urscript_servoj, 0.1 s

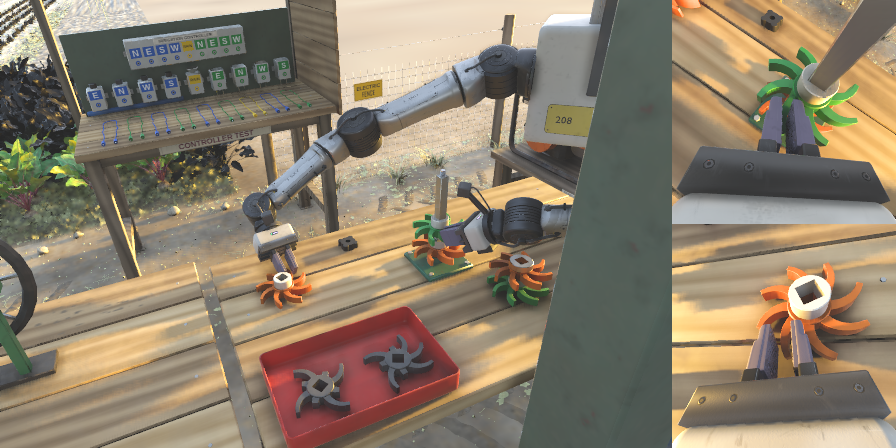R joints 56 57 -80 33 -19 73 -109, 566 -572 826, 48 72 -50, 83 -56 0, 18. L joints 77 4 -102 89 110 -21 141, 414 -234 909, -17 -85 -50, -98 20 0, 9. Torso joints 310. Base. Camera 1286 -17 1491, -74 -43 -52, -46 88 -7
servoj([0.9825, 0.9952, -1.3883, 0.5680, -0.3399, 1.2708, -1.9038]) # right
rq_move(206) # right
servoj([1.3367, 0.0629, -1.7813, 1.5498, 1.9261, -0.3710, 2.4663]) # left
rq_move(230) # left
set_torso([0.310])
set_base([0.000, 0.000, 0.0000])

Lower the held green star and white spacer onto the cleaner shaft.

servoj([0.9804, 0.9895, -1.3876, 0.5576, -0.3386, 1.2750, -1.9080]) # right
servoj([1.3163, 0.0587, -1.7920, 1.5321, 1.9417, -0.3618, 2.4306]) # left
rq_move(254) # left
set_torso([0.312])
